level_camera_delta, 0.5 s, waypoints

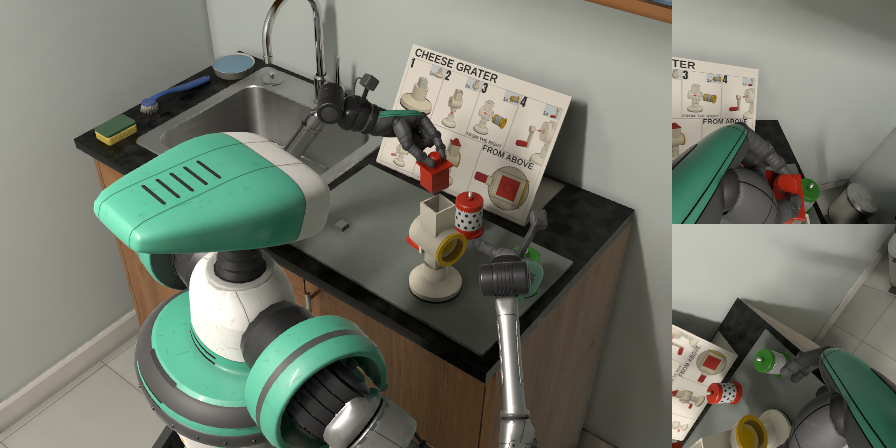R 247 961 1072, -30 35 89, 81 58 5, 87, tips 15 -4 124, 24 97 126, 6 98 126, -10 40 66, -22 39 60. L 150 898 1285, 59 59 -55, -69 1 -73, 8, tips 15 -30 124, 16 -62 125, 7 -45 63, -10 -43 56, -22 -41 51. Base. Camera 1201, -3 63 77, 100 4 0

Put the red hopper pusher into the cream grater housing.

R500500500500500500499t501499500m500501500r500500500l500500500 L503498461499491500492t502490498i501511497m500500500r500501500l501501500 B500500500
